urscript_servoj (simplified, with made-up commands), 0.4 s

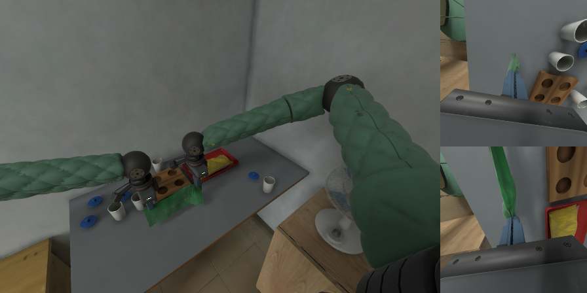R joints 98 43 -115 118 -96 69 -28, 666 -145 177, 3 1 -100, 97 23 4, 2. L joints 88 36 -103 120 79 -79 9, 622 51 177, 3 2 -100, 97 23 3, 2. Torso joints 854. Base. Camera 147 -35 744, 75 -31 -58, -38 -92 0
right: servoj([1.7134, 0.7557, -2.0029, 2.0654, -1.6802, 1.2039, -0.4869])
right: rq_move(251)
left: servoj([1.5439, 0.6309, -1.8047, 2.1027, 1.3848, -1.3786, 0.1550])
left: rq_move(250)
set_torso([0.854])
set_base([0.000, 0.000, 0.0000])

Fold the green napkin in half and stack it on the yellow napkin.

right: servoj([1.7299, 0.8713, -2.0192, 2.0217, -1.6831, 1.1911, -0.6425])
right: rq_move(253)
left: servoj([1.5378, 0.4770, -1.7826, 1.9745, 1.3924, -1.3849, 0.1823])
left: rq_move(254)
set_base([0.000, 0.000, -0.0007])
